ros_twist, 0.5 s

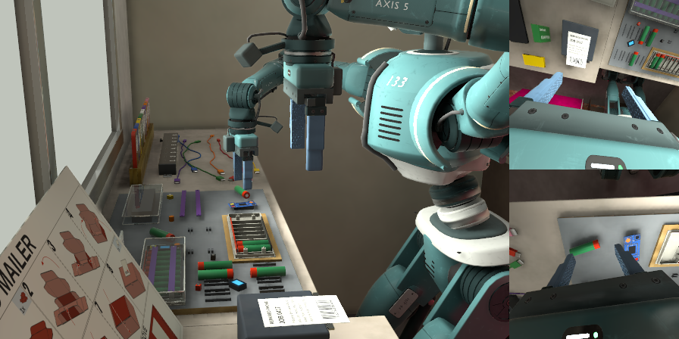R 393 -237 58, 0 1 -100, -19 98 1, 73. L 360 380 286, 0 0 -100, 0 -100 0, 110. Base. Camera 517 1170 485, -10 -96 -27, -99 11 0

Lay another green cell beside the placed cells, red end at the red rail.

right_twist: {linear: {x: -0.001, y: -0.029, z: -0.011}, angular: {x: 0.00, y: 0.00, z: 0.15}}
right_gripper: {position: 0.073}
left_twist: {linear: {x: 0.000, y: 0.000, z: 0.000}, angular: {x: 0.00, y: 0.00, z: 0.00}}
left_gripper: {position: 0.110}
cmd_vel: {linear: {x: 0.000, y: 0.000}, angular: {z: 0.000}}
